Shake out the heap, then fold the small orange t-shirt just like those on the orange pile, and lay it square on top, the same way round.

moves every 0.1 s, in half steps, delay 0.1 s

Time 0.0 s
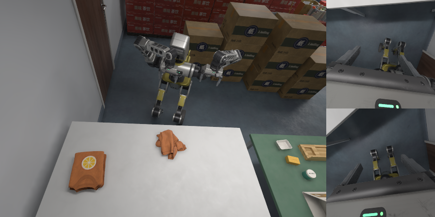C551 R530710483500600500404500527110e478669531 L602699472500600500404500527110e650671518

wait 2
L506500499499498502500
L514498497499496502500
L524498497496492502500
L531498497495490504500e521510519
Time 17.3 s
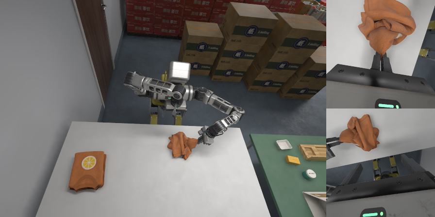C551 R537710402500600500400500498110e473669433 L586752382464593499498500600005e655725429

L549476507500500507500e523500533
L535484505500500507500
L520492502
L507498500
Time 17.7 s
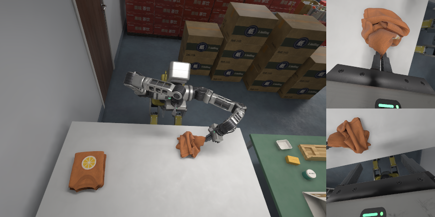C551 R537710402500600500400500498110e473669433 L596747384459591499498500600005e661725436

hold
hold
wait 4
R502500501501500498500
R508502506505502493500
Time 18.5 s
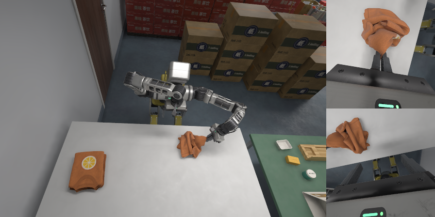C551 R537710402500600500400500498110e473669433 L597747384458591499498500600005e661725437

R518504513509506484500
R528506519514510476500
R538502526523516467500
R546496535532520461500
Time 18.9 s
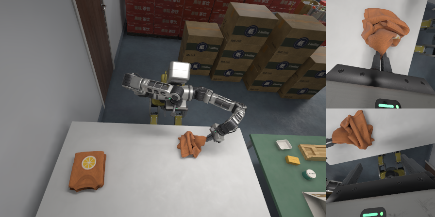C551 R542711405514599508401514504110e471671431 L597747384458591499498500600005e661725437

R553484539539526454500
R555470543549532451500
R555450543560538449500
R550428537571542447500e447540485
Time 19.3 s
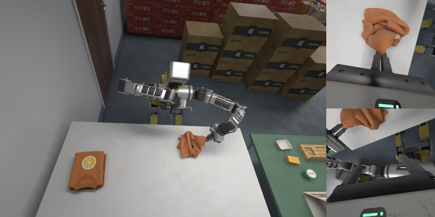C551 R553706414549581531414539533110e463677427 L597747384458591499498500600005e661725437

R536408525584546446500e442544489
R521392505596548450500e439554489
R504384481608548453500
R483384454617546457500
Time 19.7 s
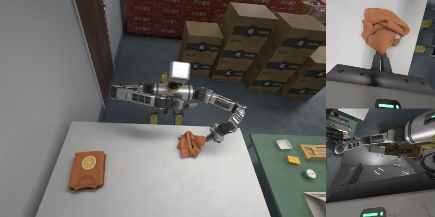C551 R560685417585529543449526582110e452686424 L597747384458591499498500600005e661725437

R461396429625542460500
R441418406633538463500
R427448388638532467500
R417482381637526468500
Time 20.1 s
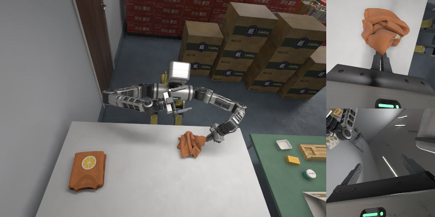C551 R551665400595473513474450583110e439700425 L597747384458591499498500600005e661725437

R414518382637522468500
R413552391635518470500
R417582409631514472500
R425604433623512474500
